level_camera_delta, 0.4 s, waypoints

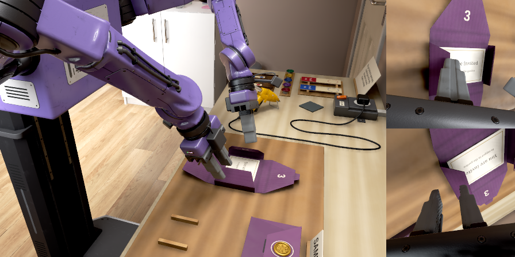R 55 469 641, 43 89 14, 46 -36 81, 28. L 139 471 767, 15 87 -47, -41 -38 -83, 0. Base. Camera 551, -1 50 87, 100 2 0

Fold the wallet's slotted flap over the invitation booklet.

R467496509511535514540 L504501473500501515500 B500500500
